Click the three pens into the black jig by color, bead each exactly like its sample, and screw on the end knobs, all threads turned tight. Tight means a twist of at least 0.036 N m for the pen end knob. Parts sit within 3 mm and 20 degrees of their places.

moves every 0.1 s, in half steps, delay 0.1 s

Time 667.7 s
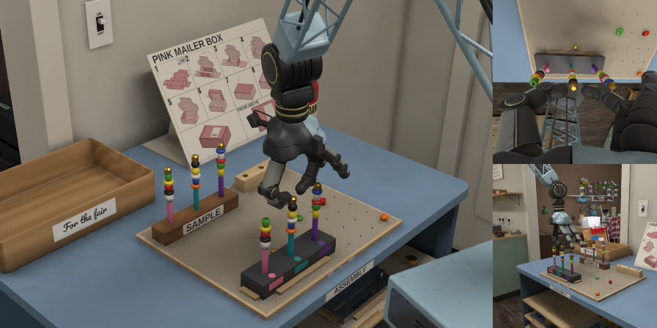C530 R526691549506600506568492573021t500476657i530618662m500521660r470618662e553533477

R501500502500404500500
R500500500500404500500
R500498500500404500500
R500498500498406501500
R501498502498408501500
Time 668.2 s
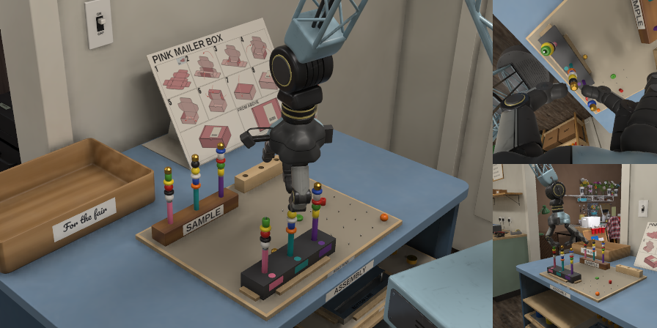C530 R525691549499600509477491597022t500476657i530624657m500521660r470625657e565528487

R500500500498408501500
R500500500498408501500
R500500500498408501500
R500500500499408503500
R500500500501406502500
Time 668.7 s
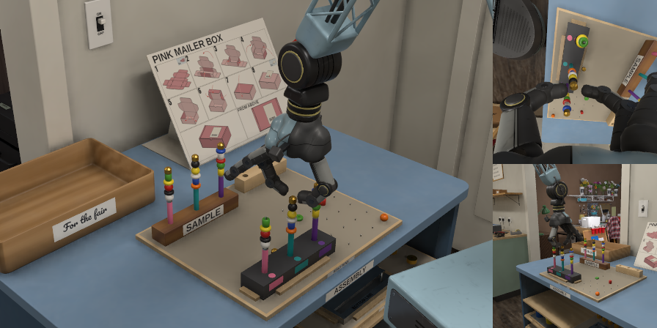C530 R525691549493600504412492547022t500476657i530624657m500521660r470625657e576527497

R500498500500404500500
R500500500500404500500e528508537
R500500500498404501500
R502500499497402499500
R500500500498398501500
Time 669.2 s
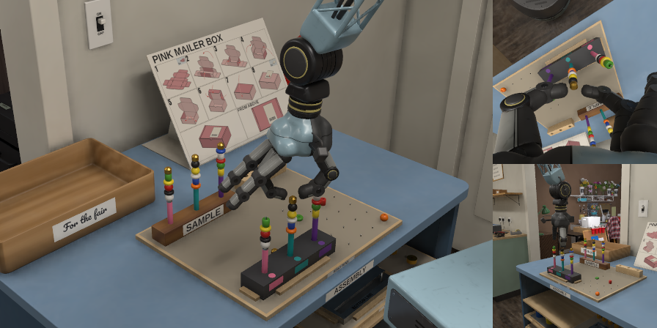C530 R525691548492600497407492464022t500476657i530624657m500521660r470625657e584528507

R500500500500396500500
R502500499500396500500
R500500500500396500500
R501502502498394501500
R502508499498394501500e512520537
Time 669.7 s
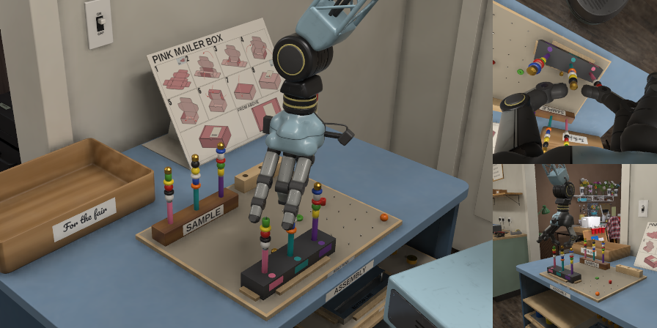C530 R525691548498600492474492404022t500476657i530624657m500521660r470625657e591532518

R502512499500402500500
R499516498500418500500
R498512501500444500500
R501508502500474500500
hold
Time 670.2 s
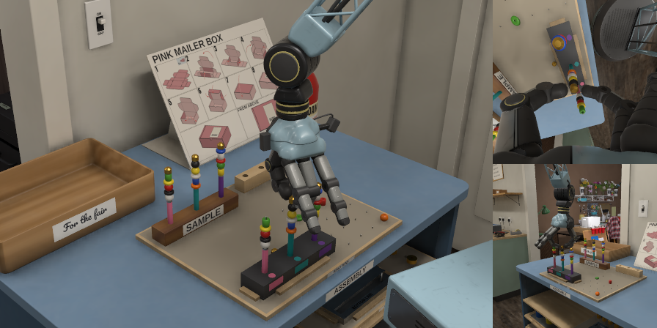C530 R525694548504600492550491414022t500476657i530624657m500521660r470625657e593537526

R501500497500500500500
hold
R500498500
Rt500503500m500497500
Rt500505500m500496500
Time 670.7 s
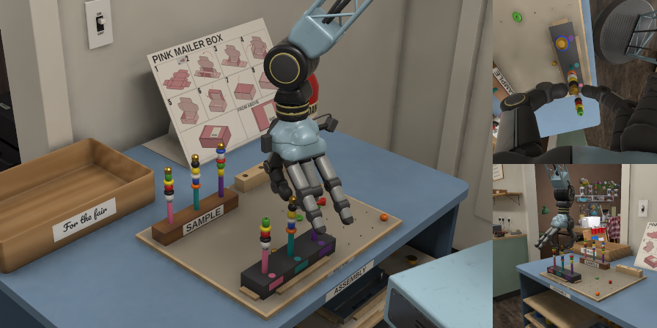C530 R526694548504600493553491415022t500476657i530624657m500521660r470625657e593537526

Rm500496500
Rt500504500m500496500
Rt500503500m500496500
Rt500498500m500495500
Rt500499499m500499499r500499501
Rt500501498i500496504m500496497r500496503
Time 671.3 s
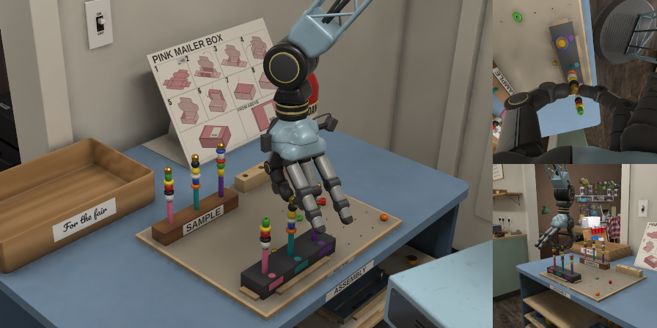C530 R525694548504600493553491415012t500481658i530624657m500516660r470625657e593537526

Rt500505498i500493506m500494496r500493506
Rt500504498r500493506
R500500500500512500500t500505499i500492506r500492506
R500500500500536500500i500492506m500494498r500492506
R500500500500562500500i500492506r500492506
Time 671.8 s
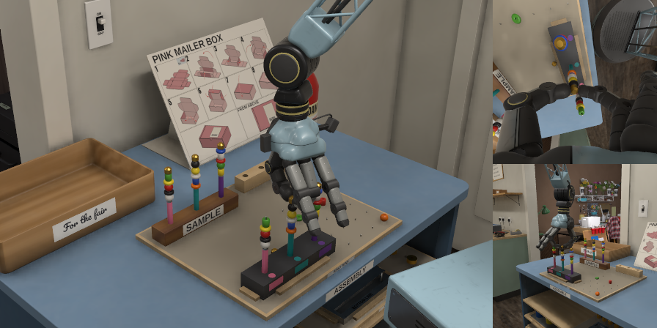C530 R525694548504600492547491412010t500481657i530616664m500515659r470616664e593537526

R500500500500586500500i500492505m500493497r500492505
R500500500500600500500i500492505r500492505
R500500500500606500500t500504498i500492505r500493504
R500500500500606500500i500492505r500492504
R500500500500606500500
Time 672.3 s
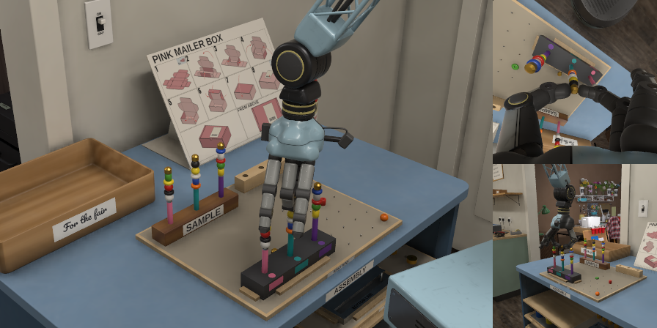C530 R525694548498600492477491403010t500482657i530605671m500515659r470605671e590533520

R498500501500606500500r500494503
R500500500499606498500i500499500r500494503
R500500500499604498500
R500500500502602499500
R500500500502600499500i500497501
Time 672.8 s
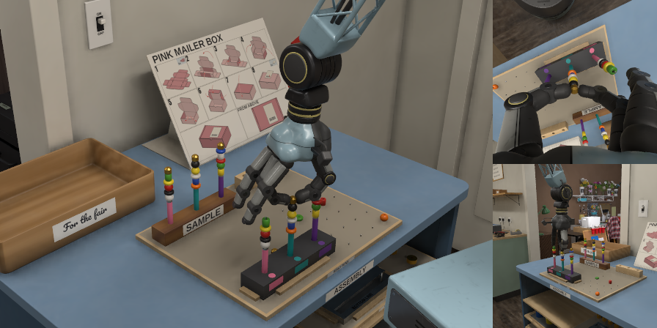C530 R525694548492600496407491463010t500482657i530599675m500515659r470596676e583530510

R500500500500598500500
R501500502500598500500e456496451
R501500502502596499500i500497501
R500500500502598499500
R500500500500598500500
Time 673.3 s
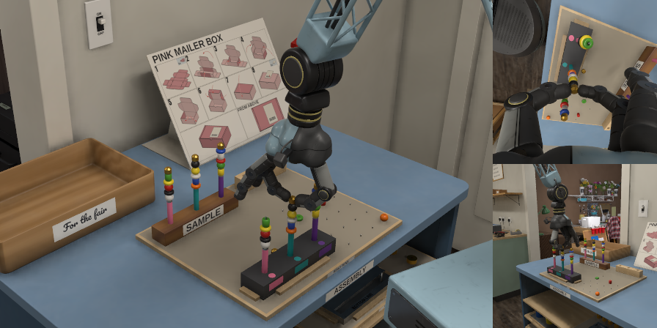C530 R525694549493600505418491556010t500482657i530595676m500515659r470595676e573528498

R502500499500596500500
R500500500499596498500
R500500500499596498500
R500502500502596499500
R502502499502598499500
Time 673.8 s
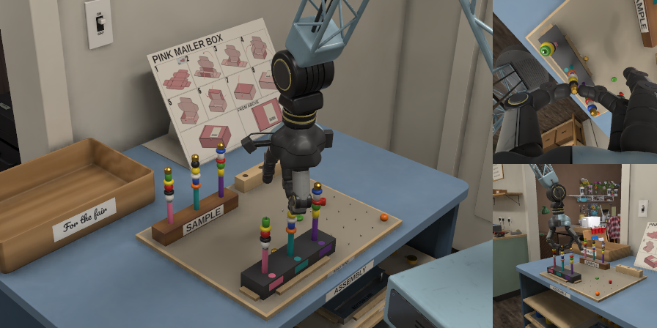C530 R525694549499600508491492599010t500482657i530594676m500515659r470595676e562530487

R500500500500602500500
R500500500500604500500
R502500499500604500500
R502500499499604498500e441532457
R500500500499606498500
